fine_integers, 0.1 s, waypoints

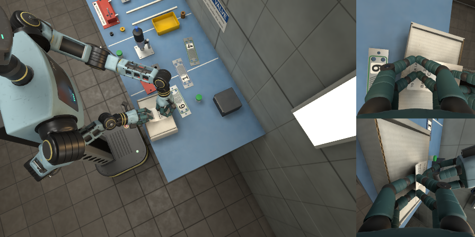R 345 -118 108, 82 -6 -57, 57 -4 82, 0, tips 19 -5 130, 19 6 130, -19 6 130, -19 -5 130. L 434 -139 100, -14 -40 -91, -97 -10 20, 0, tips 19 6 131, 19 -7 131, -19 -4 128, -19 8 131. Base. Camera 342 -474 1180, 12 25 -96, 90 -43 0
34499,-11787,10753,16898,15708,8155,0,1852,-533,13029,1857,620,13025,-1857,617,13022,-1857,-543,12991,43404,-13939,10039,20588,-17847,2197,0,1855,636,13092,1857,-677,13054,-1857,-376,12767,-1857,833,13067,0,0,0

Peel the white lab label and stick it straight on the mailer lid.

34992,-11832,11714,16892,15712,8145,0,1848,-852,13038,1857,956,13044,-1857,940,13034,-1857,-874,12999,43219,-13890,9528,20594,-17737,2172,0,1855,372,13002,1857,-328,12896,-1857,-425,12892,-1857,375,12884,15,1,0
